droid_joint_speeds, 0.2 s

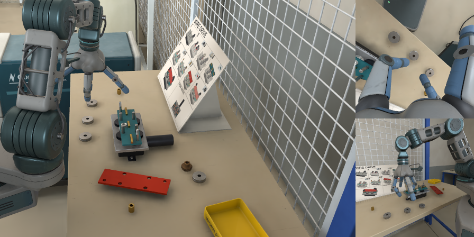R joints 49 -96 24 91 -12 65 -6, 420 201 116, -7 5 -100, 44 90 1, 43, tips 0 -31 157, 124 0 138, 0 31 157, -124 0 138. Torso joints 576. Base. Camera 24 -908 773, 48 69 -54, 84 -54 6

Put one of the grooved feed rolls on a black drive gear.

[-0.01, -0.29, -0.03, 0.20, 0.55, -0.16, -0.20, 0.73, 0.000, 0.000, 0.000, 0.000, 0.000, 0.000, 0.000, 0.000, 0.000, 0.000, 0.000, 0.000, 0.000, 0.000, 0.000, 0.00]
